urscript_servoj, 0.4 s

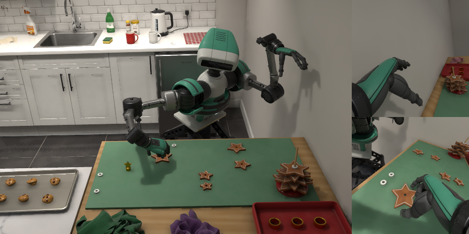R joints 101 118 -82 86 133 -110 -64, 213 -550 53, -33 27 -90, 63 77 -1, 50, tips 15 2 124, 15 90 125, 6 44 74, -10 40 66, -21 39 60. L joints 94 -8 -16 102 10 -108 38, 546 4 391, 51 -38 -77, -84 -6 -53, 96, tips 15 12 123, 21 -106 124, 4 -106 125, -12 -107 122, -28 -104 102. Torso joints 167. Base. Camera 1372 -1542 1093, -63 60 -49, 70 71 -3
servoj([1.7672, 2.0643, -1.4256, 1.5002, 2.3212, -1.9255, -1.1112]) # right
rq_move(123) # right
set_thumb([0.015, 0.002, 0.124]) # right
set_index([0.015, 0.090, 0.125]) # right
set_middle([0.006, 0.044, 0.074]) # right
set_ring([-0.010, 0.040, 0.066]) # right
set_little([-0.021, 0.039, 0.060]) # right
servoj([1.6487, -0.1466, -0.2817, 1.7728, 0.1737, -1.8839, 0.6557]) # left
rq_move(0) # left
set_thumb([0.015, 0.012, 0.123]) # left
set_index([0.021, -0.106, 0.124]) # left
set_middle([0.004, -0.106, 0.125]) # left
set_ring([-0.012, -0.107, 0.122]) # left
set_little([-0.028, -0.104, 0.102]) # left
set_torso([0.167])
set_base([0.000, 0.000, 0.0000])

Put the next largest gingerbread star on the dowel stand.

servoj([1.7668, 2.0684, -1.4384, 1.5194, 2.3237, -1.9049, -1.1091]) # right
rq_move(129) # right
set_thumb([0.015, 0.004, 0.124]) # right
set_index([0.015, 0.090, 0.126]) # right
set_little([-0.021, 0.039, 0.059]) # right
set_base([0.000, 0.000, -0.0001])
